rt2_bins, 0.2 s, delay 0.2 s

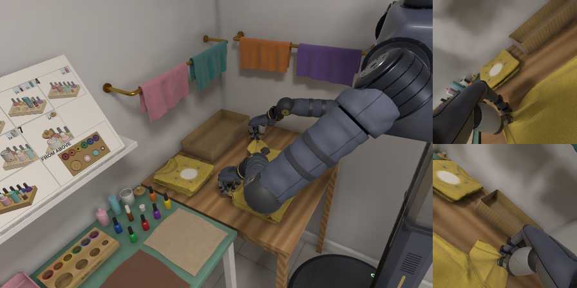R 522 -212 87, 11 0 -99, 99 -3 11, 0, tips 15 39 125, 22 51 126, 4 49 126, -13 47 122, -27 49 109. L 507 77 47, 11 -2 -99, -99 10 -11, 0, tips 15 -36 125, 21 -50 126, 8 -50 126, -13 -47 121, -27 -49 110. Base. Camera 95 819 858, 43 -70 -58, -88 -47 -8

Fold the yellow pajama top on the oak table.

0 115 129 132 128 125 125 255 128 128 128 128 128 128 128 128 128 128 128 128 128 128 128 122 128 130 127 125 128 255 128 128 128 128 128 128 128 128 128 128 128 128 128 128 128 128 128 128
